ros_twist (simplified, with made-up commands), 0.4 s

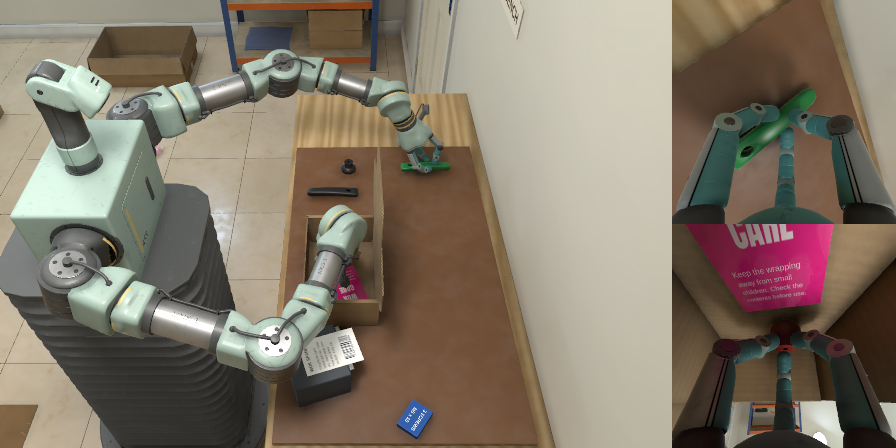R 489 60 49, -9 50 -86, -92 28 26, 16, tips 0 -14 144, 15 9 145, -14 8 145. L 744 381 36, 48 -1 -88, 88 -3 48, 17, tips 0 15 145, 17 -5 145, -16 -5 146. Base. Camera 516 -794 1077, -2 67 -74, 100 1 -2

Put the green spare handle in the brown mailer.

right_twist: {linear: {x: 0.000, y: 0.002, z: 0.000}, angular: {x: 0.00, y: 0.00, z: 0.00}}
right_gripper: {position: 0.001}
right_thumb: {thumb_x: -0.003, thumb_y: -0.002, thumb_z: 0.003}
right_index: {index_x: 0.000, index_y: 0.000, index_z: 0.000}
right_middle: {middle_x: -0.002, middle_y: 0.001, middle_z: 0.001}
left_twist: {linear: {x: -0.017, y: 0.002, z: 0.118}, angular: {x: 0.00, y: 0.00, z: 0.00}}
left_gripper: {position: 0.000}
left_thumb: {thumb_x: 0.000, thumb_y: -0.005, thumb_z: -0.002}
left_index: {index_x: -0.005, index_y: 0.001, index_z: -0.001}
left_middle: {middle_x: 0.004, middle_y: 0.002, middle_z: -0.002}
cmd_vel: {linear: {x: 0.000, y: 0.000}, angular: {z: 0.000}}
